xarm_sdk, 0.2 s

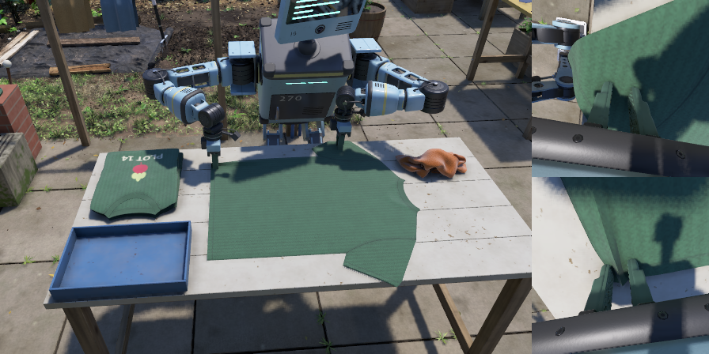R 397 -366 815, 0 0 -100, 100 0 0, 20. L 317 123 817, 1 0 -100, 100 -1 1, 22. Base. Camera 1715 -284 1798, -78 6 -63, 8 100 0
right.set_servo_cartesian([396.9, -365.5, 814.7, 179.9, 0.2, 89.9])
right.set_gripper_position(156)
left.set_servo_cartesian([316.8, 122.5, 817.4, 179.2, 0.2, 89.2])
left.set_gripper_position(167)
base.move(0.0, 0.0, 0.0)

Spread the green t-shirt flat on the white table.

right.set_servo_cartesian([398.9, -365.7, 813.7, 180.4, 0.2, 89.9])
right.set_gripper_position(110)
left.set_servo_cartesian([319.9, 122.3, 817.4, 179.2, 0.2, 89.3])
left.set_gripper_position(129)
base.move(-0.1, -0.2, 0.0)
